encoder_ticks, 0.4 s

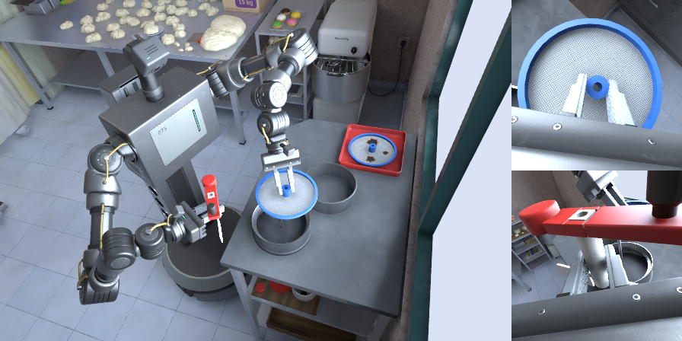R joints 47 43 -9 125 -69 19 -97, 466 -152 273, 16 96 -21, 99 -17 0, 23. L joints 120 21 -101 109 -58 -2 -37, 572 37 235, 45 -36 -82, -63 -78 -1, 27. Torso joints 670. Camera 1002 -468 1066, -50 45 -74, 76 64 -11
2582,2534,1949,3466,1262,2265,947,23,3409,2284,895,3283,1385,2028,1626,27,670

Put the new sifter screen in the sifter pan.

2582,2534,1950,3467,1263,2265,948,11,3403,2272,904,3340,1377,1996,1684,15,670
